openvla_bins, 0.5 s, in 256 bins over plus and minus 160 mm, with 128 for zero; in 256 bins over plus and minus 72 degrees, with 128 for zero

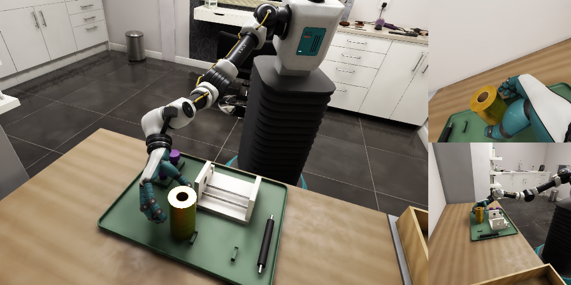R -84 137 555, 63 77 -12, -64 43 -63, 74, tips 15 3 125, 21 93 126, 4 92 125, -12 94 122, -27 95 107. Base. Camera 538, 7 -79 -61

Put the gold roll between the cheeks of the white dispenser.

135 142 130 128 128 128 208 128 128 128 128 128 128 128 129 128 128 128 128 128 128 128 128 128 128
